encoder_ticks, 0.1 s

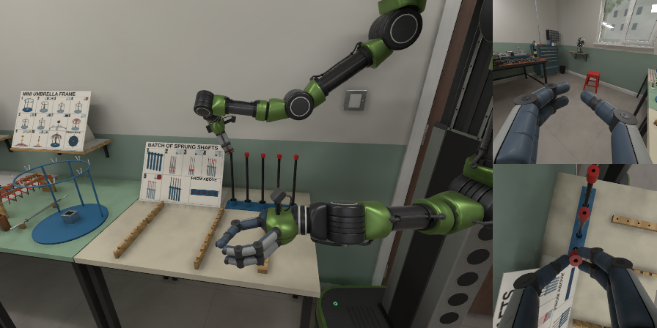R joints 1 46 51 -44 -107 -116, 650 -308 1008, -38 -3 -93, -12 99 2, 9, tips 0 -15 145, 12 12 146, -12 11 146. L joints 12 -13 109 66 -25 26, 604 331 1045, 87 49 -8, 49 -87 -3, 16, tips 0 17 146, 12 -16 147, -12 -16 146. Torso joints 699. Base. Camera 562 679 1364, 1 -92 -40, -100 -1 -2
2059,2576,2632,1549,832,726,9,0,-15,145,12,12,146,-12,11,146,2187,1904,3286,2796,1759,2348,16,0,17,146,12,-16,147,-12,-16,146,699,0,0,2048

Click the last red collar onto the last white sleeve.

2062,2536,2711,1553,830,721,0,0,-8,143,12,6,144,-12,5,144,2187,1904,3287,2796,1759,2348,16,0,17,146,12,-16,147,-12,-15,146,699,0,0,2048
